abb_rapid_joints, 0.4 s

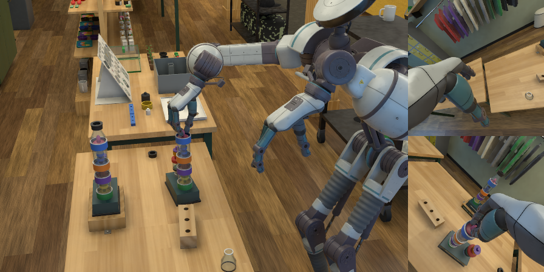R joints 95 56 -63 127 53 -88 62, 658 -179 299, 0 -1 -100, 100 5 0, 3, tips 21 45 153, 34 74 155, 9 63 155. L joints 102 75 -44 110 77 -89 30, 662 458 502, 1 0 -100, -100 0 -1, 119, tips 22 14 152, 30 -130 154, 6 -130 154. Torso joints 451. Base. Camera 1311 1374 1123, -38 -81 -45, -90 43 -1
T_ROB_R: MoveAbsJ [95.2,55.8,-63.0,127.2,53.0,-87.7,61.6], vmax, fine, tool0;
T_ROB_R: g_MoveTo 3.1;
T_ROB_R: Set_thumb [21.3,44.7,153.3];
T_ROB_R: Set_index [34.1,73.5,155.3];
T_ROB_R: Set_middle [8.9,62.9,154.6];
T_ROB_L: MoveAbsJ [101.9,75.2,-44.5,109.8,77.2,-89.1,29.6], vmax, fine, tool0;
T_ROB_L: g_MoveTo 119.0;
T_ROB_L: Set_thumb [21.5,13.6,151.9];
T_ROB_L: Set_index [29.9,-129.6,153.6];
T_ROB_L: Set_middle [5.8,-130.1,154.5];
Set_torso [450.7];
Set_base [0.0,0.0,0.0];

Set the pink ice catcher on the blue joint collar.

T_ROB_R: MoveAbsJ [95.3,55.8,-63.0,127.2,53.1,-87.8,61.6], vmax, fine, tool0;
T_ROB_R: g_MoveTo 21.8;
T_ROB_R: Set_thumb [21.3,38.4,153.3];
T_ROB_R: Set_index [33.2,82.1,154.5];
T_ROB_R: Set_middle [8.8,79.6,154.3];
Set_base [-0.1,-0.1,0.0];
